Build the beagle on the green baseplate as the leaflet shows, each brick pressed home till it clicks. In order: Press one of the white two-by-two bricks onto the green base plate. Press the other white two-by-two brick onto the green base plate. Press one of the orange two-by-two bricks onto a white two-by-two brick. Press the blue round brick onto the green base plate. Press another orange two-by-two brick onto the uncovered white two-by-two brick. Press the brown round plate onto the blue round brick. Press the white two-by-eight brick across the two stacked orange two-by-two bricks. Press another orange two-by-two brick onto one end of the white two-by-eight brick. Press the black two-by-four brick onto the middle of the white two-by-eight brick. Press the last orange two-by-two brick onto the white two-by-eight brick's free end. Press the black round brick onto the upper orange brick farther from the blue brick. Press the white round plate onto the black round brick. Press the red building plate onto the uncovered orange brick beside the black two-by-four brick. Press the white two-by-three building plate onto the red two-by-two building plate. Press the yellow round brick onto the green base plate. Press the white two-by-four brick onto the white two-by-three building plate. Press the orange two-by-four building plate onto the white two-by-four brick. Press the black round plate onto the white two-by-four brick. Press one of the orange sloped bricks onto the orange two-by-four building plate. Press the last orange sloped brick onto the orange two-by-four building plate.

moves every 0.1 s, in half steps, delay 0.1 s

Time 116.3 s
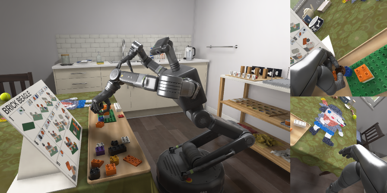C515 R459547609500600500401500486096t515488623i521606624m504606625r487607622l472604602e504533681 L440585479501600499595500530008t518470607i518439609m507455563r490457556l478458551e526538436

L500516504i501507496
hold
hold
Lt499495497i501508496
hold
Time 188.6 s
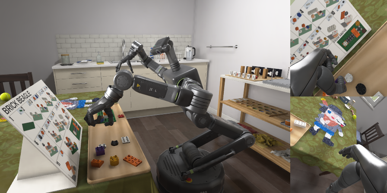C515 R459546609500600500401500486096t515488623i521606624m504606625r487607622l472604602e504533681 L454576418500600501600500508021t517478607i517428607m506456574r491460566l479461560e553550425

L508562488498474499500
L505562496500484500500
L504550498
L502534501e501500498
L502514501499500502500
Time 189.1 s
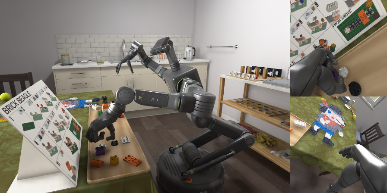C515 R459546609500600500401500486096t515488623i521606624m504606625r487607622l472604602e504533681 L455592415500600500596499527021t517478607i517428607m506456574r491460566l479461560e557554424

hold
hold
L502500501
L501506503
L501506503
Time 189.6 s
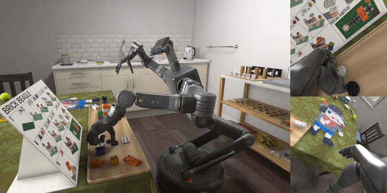C515 R460546609500600500401500486096t515488623i521606624m504606625r487607622l472604602e504533681 L455594415500600500596500527021t517478607i517428607m506456574r491460566l479461560e557554424

L502504501
hold
hold
hold
Lt500495499i500505500
hold
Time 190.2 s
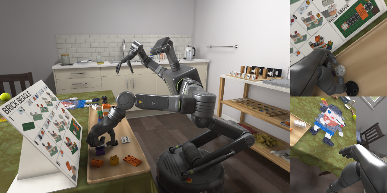C515 R459546609500600500401500486096t515488623i521606624m504606625r487607622l472604602e504533681 L455596415500600500596500527021t517478607i517428607m506456574r491460566l479461560e557554424

Li500505500
Li501505500
Li500505500
Lt501499500i501505500
Lt501497500i501505500
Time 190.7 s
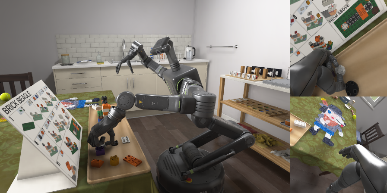C515 R459546609500600500401500486096t515488623i521606624m504606625r487607622l472604602e504533681 L455596415500600500596500527012t517473606i518436608m506456574r491460566l479461560e557554424

Lt500496500i500505500
Lt500496500i500505500
Lt500498499i500502498l500500499
Lt500495497i501506496m500500498r500500497l500500498
Lt501491496i502509494m500500497l500500497
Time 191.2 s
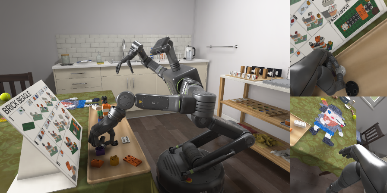C515 R460546609500600500401500486096t515488623i521606624m504606625r487607622l472604602e504533681 L455596415500600500596500527008t518470607i518439608m506456574r491460566l479461559e557554424

L501484503t501491496i502511494m500500497l501500497
L502462504t501490496i503512494m500500497r500500497
L499432513t500490495i502512494m500500497l501499498
L496410528m500500497r500500497l500500498
L494406551
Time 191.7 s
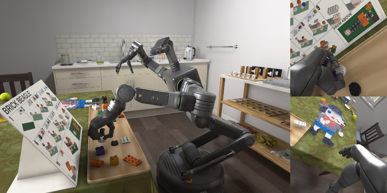C515 R459546609500600500401500486096t515488623i521606624m504606625r487607622l472604602e504533681 L455587417500600500596500527008t518470607i518439608m506456569r491460562l479460556e556553424

L489414572m500500497r499500497l500500498
L485432586e462468507
L483444596e457466511
L484456602m500500497r500499498l500499498e456468517
L482466605e451472516
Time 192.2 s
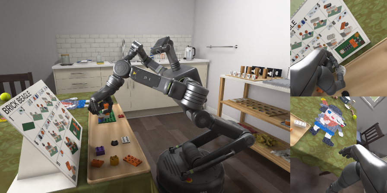C515 R460546609500600500401500486096t515488623i521606624m504606625r487607622l472604602e504532681 L451568437500600500596500527008t518470607i518439608m506456565r490460559l479460553e549546426

L481472607e449470520
L483474608500498500500e444470524
L483480611m500499499r500498499l500499499e441468529
L481486611e438468534
L481488611e437468538
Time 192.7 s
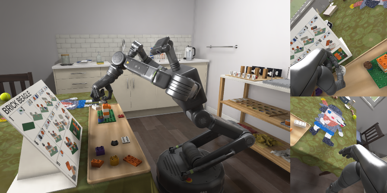C515 R460546609500600500401500486096t515488623i521606624m504606625r487607622l472604602e504533681 L446562466500600500596500528008t518470607i518439608m506455563r490458556l478459551e536538432

L482492610e437470543
L483492608e436472547
L483496608e436470554
L482498610
L481504607
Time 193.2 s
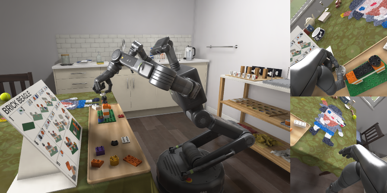C515 R460547609500600500401500486096t515488623i521606624m504606625r487607622l472604602e504533681 L441561495500600500596500528008t518470607i518439608m506455562r490458556l478458551e519530443

L484512599
L487522582
L493528555
L497530527e484502518
L500522507e494502506
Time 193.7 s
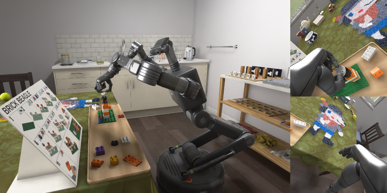C515 R459547609500600500401500486096t515488623i521606624m504606625r487607622l472604602e504533681 L437566516500600500596500528008t518470607i518439608m506455562r490458556l478458551e506527457

Le496504502
hold
hold
hold
hold
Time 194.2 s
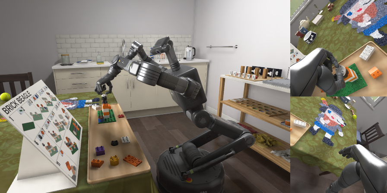C515 R459547609500600500401500486096t515488623i521606624m504606625r487607622l472604602e504533681 L436568517500600500596500527008t518470607i518439608m506455562r490458556l478458551e505528458

hold
L503498495
hold
hold
hold
L502498497501506498500
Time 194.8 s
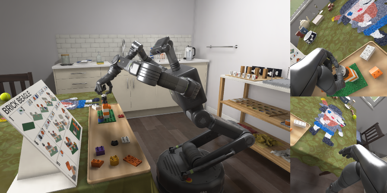C515 R459547609500600500401500486096t515488623i521606624m504606625r487607622l472604602e504533681 L437568516500600500596500527008t518470607i518439608m506455562r490458556l478458551e505528457

L500498496502510497500
L500498496501508498500
L501500498
L504502500
L504504500t499490494
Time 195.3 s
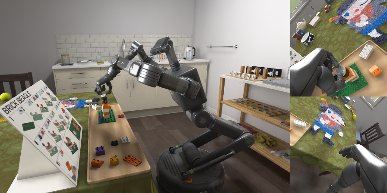C515 R459547609500600500401500486096t515488623i521606624m504606625r487607622l472604602e504533681 L436569516501600501597499522008t518470607i518439608m506455562r490458556l478458551e506529456

L500502500
hold
L498502496
hold
L503502495
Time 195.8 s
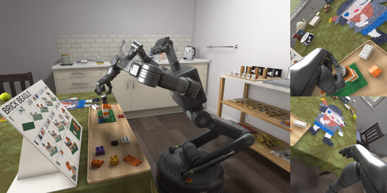C515 R459547609500600500401500486096t515488623i521606624m504606625r487607622l472604602e504533681 L436569516501600501597499522008t518470607i518439608m506455562r490458556l478458551e506529456

L506502494
L505506496
L503508499501500498500
hold
L503508499
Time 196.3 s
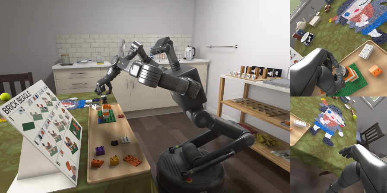C515 R460546609500600500401500486096t515488623i521606624m504606625r487607622l472604602e504533681 L436569516501600501597499523008t518470607i518438608m506455562r490458556l478458551e506529456

hold
L503508499
L503510499
L503514499
L503520499
L503526499
L503526499
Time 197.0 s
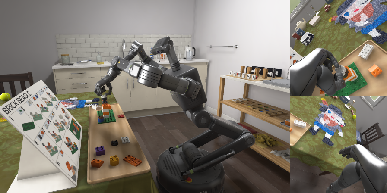C515 R460546609500600500401500486096t515488623i521606624m504606625r487607622l472604602e504533681 L436570516501600501597499523008t518469606i518438608m506455562r490458556l478458551e506530456

L503528499t500490496
L502524501
L502514501
L502506501
L502504501
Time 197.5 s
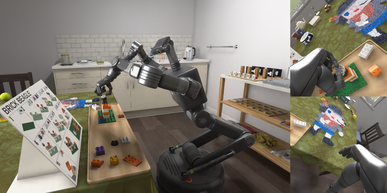C515 R459547609500600500401500486096t515488623i521606624m504606625r487607622l472604602e504533681 L437571516501600502597499523008t518469606i518438607m506455562r490458556l478458551e506531455

hold
hold
hold
L504502500t501492496i502509496
L503498499t500497499i500503499
Lt500501500i500499500
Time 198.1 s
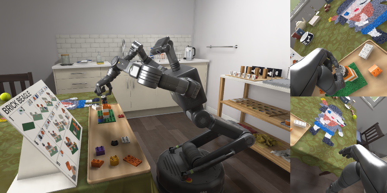C515 R459546609500600500401500486096t515488623i521606624m504606625r487607622l472604602e504533681 L436570516501600502597498523008t518469607i518438608m506455562r490458556l478458551e506530456

R503498499 L504496500t500502500
L509480497t500503500i500498500
L518466490499498502500t500503500i500497500e512484496
L541470474499494502500t499505500i499493500m500501502r500501502l500501501e529484478
L565486459499492502500t499506500i499492500m500501507r500501504l500502504e542494461
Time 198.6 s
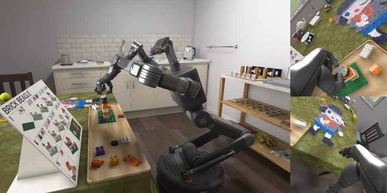C515 R459547609500600500401500486096t515488623i521606624m504606625r487607622l472604602e504533681 L438567515501600501597498523012t518472607i518436608m506455562r490458556l478458551e507529455

L577506450500490500500m500501509l501503504e551504450
L579526448500490500500m500501507r500501506l501501505
L570548455500490500500m500500505
L560562463498492499500m500500503r500501505l500500503
L545574472498494499500r500500502
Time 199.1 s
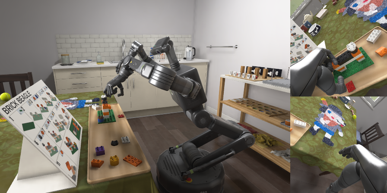C515 R460546609500600500401500486096t515488623i521606624m504606625r487607622l472604602e504533681 L456571503500600501595500531021t517478607i517428608m506457572r490459563l479461557e520531442

L531580482500496500500r500500502l500500502
L518574490500498500500m500500501e505530489
L510564495
L504544498
L503528499
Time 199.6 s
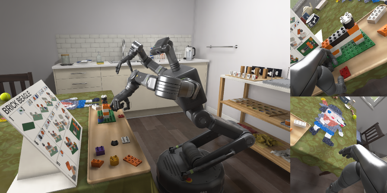C515 R459547609500600500401500486096t515488623i521606624m504606625r487607622l472604602e504533681 L463590499500600500594500534021t517478607i517428608m506457574r490460566l478461559e524540437

L503514499
hold
hold
L502498501
L502500501
L500504500
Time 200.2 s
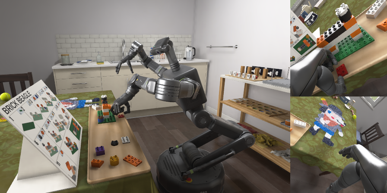C515 R459547609500600500401500486096t515488623i521606624m504606625r487607622l472604602e504533681 L464594499500600500594500534021t517478607i517428608m506457574r490460566l478461559e524542436

L500506500
L500506500
L500504500
L502502501
hold
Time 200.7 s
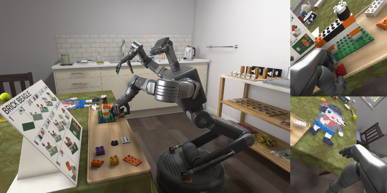C515 R459547609500600500401500486096t515488623i521606624m504606625r487607622l472604602e504533681 L463596499500600500594500534021t517478607i517428608m506457574r490460566l478461559e523542436

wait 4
L500500500
hold
hold
hold
Lt501495500i501506500
hold
Lt500495500
Li500506500
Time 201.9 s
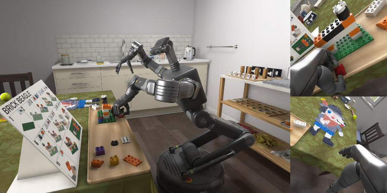C515 R459547609500600500401500486096t515488623i521606624m504606625r487607622l472604602e504533681 L463596499500600500594500534015t517475606i518433608m506457574r490460566l478461559e523543437

Li500505500
Lt500498500i500501499
Lt500501500i500502499
Lt501498499i501505498m500500498r500500499l501500499
L503488499i501505498m500500497r500500497l501500498
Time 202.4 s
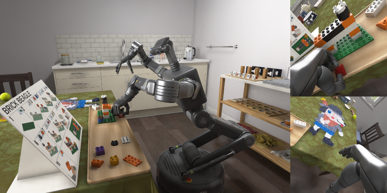C515 R459547609500600500401500486096t515488623i521606624m504606625r487607622l472604602e504533681 L463596499500600500594500534012t517473606i518436608m506457574r490460566l478461559e523543437

L503470499t501497499i501505499m500500497
L498444499t500496499i500504499m500500497r500500497l500500498
L494422498t500495499i501505499m500500497r500500497l500500498e505462508
L483410496t500495499i501505499m500500497l500500498
L469410492500504500500t500500501i500500502m500500505r500500504l500500503
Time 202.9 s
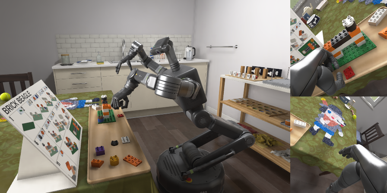C515 R459546609500600500401500486096t515488623i521606624m504606625r487607622l472604602e504533681 L462584498500600500594500534003t518468605i519443606m507457569r491460562l479461556e524538437

L463434491t500497501i500502502
L478468493i500503502
Lt500496501i500505500
Lt500496500
L504494500t500502500i499493499
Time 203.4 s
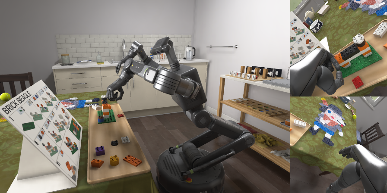C515 R459547609500600500401500486096t515488623i521606624m504606625r487607622l472604602e504533681 L456573497500600500595500533000t518464606i519448608m507457574r491460566l479461559e524533439

L511486505500496500500t500508500i499487500
L520486510500494500500t499514501i498482500
L528514516500492500500t499512500i498487500
L531548518500490500500t499508500
L523562512
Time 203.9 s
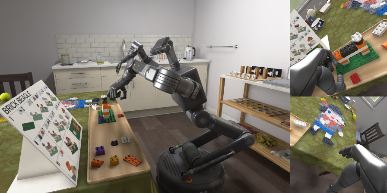C515 R460547609500600500401500486096t515488623i521606624m504606625r487607622l472604602e504533681 L461574499500600500593500537018t517476607i517430608m507457575r491460566l479461559e523532439

L510556507
L503542502500498500500
L503528499e496508500
hold
hold
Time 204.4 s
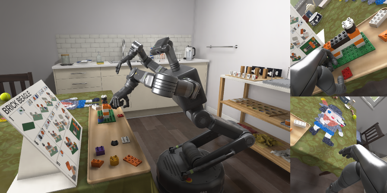C515 R459547609500600500401500486096t515488623i521606624m504606625r487607622l472604602e504533681 L463586500500600500592500540021t517478607i517429608m507457575r491460566l479461559e521537439

L502496501
hold
L502502501
L500512500
L500524500
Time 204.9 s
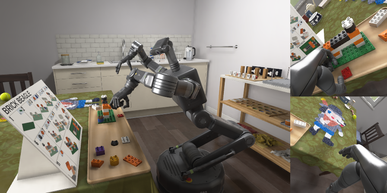C515 R459547609500600500401500486096t515488623i521606624m504606625r487607622l472604602e504533680 L462587501500600500592500540021t517478607i517429608m507457575r491460566l479461559e521537439

L503530499
L503530499
L503530499
L500526500
L500516500
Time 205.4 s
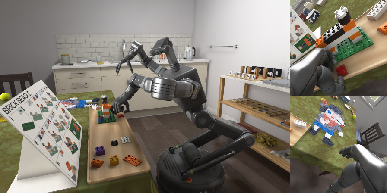C515 R459547609500600500401500486096t515488623i521606624m504606625r487607622l472604602e504533681 L462595501500600500592500540021t517478607i517428608m507457575r491460566l479461559e520541439

hold
hold
Lt500499500
Lt501495500i501505500
hold
Li501505500
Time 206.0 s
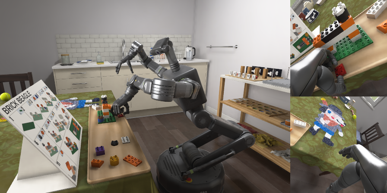C515 R459547609500600500401500486096t515488623i521606624m504606625r487607622l472604602e504533681 L462596501500600500592500540017t517476606i517431608m507457575r491460566l479461559e519542439

Lt500498500i500505500
Li500505500
Lt500498500i500505500
Lt500497500i500505500
Lt500496500i500505500
